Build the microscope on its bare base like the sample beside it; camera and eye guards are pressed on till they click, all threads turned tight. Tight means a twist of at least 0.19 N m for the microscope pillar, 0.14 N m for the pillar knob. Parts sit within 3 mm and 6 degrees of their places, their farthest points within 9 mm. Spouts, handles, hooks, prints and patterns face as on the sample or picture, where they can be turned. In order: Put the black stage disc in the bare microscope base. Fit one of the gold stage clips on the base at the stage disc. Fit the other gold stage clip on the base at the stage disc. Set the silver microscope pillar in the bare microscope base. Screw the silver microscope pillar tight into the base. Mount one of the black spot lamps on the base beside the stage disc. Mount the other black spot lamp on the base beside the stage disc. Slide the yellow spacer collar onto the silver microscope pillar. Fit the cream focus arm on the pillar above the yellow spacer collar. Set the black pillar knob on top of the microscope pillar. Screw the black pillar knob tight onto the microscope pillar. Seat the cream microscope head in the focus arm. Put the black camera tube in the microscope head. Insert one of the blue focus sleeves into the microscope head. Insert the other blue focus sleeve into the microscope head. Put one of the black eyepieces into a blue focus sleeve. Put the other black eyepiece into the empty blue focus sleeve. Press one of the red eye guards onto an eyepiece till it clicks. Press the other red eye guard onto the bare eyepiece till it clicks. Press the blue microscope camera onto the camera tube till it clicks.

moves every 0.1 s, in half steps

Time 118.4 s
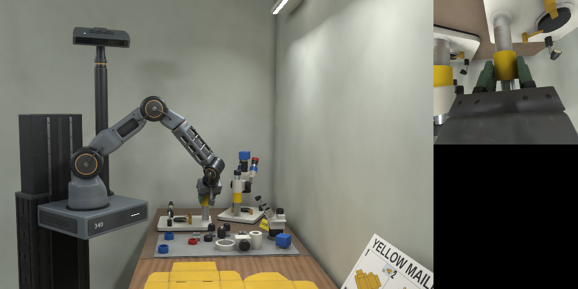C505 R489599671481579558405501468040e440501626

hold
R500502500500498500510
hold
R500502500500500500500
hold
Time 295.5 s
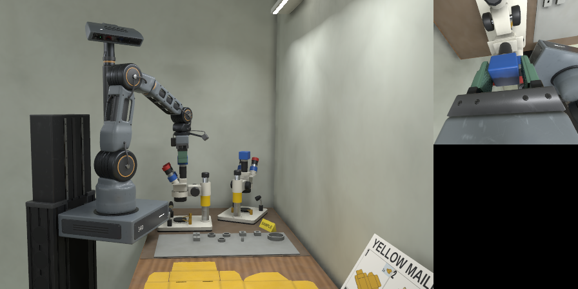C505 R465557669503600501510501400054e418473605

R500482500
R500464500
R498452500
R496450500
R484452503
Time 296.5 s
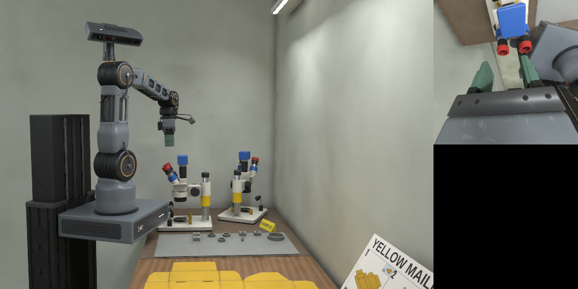C505 R450540673504600501510501400054e412472597

hold
hold
hold
hold
hold
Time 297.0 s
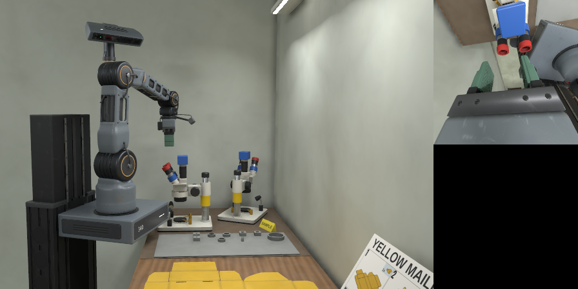C505 R450540672503600501510501400054e412472597

hold
hold
hold
hold
hold
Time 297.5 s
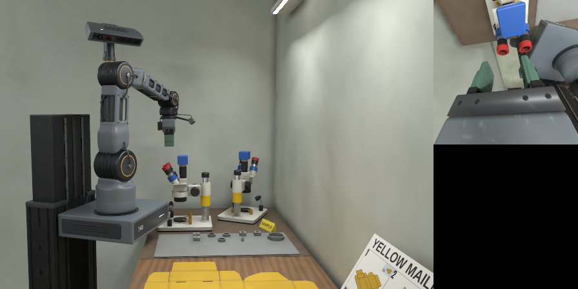C505 R450540672503600501510501400054e412472597

done
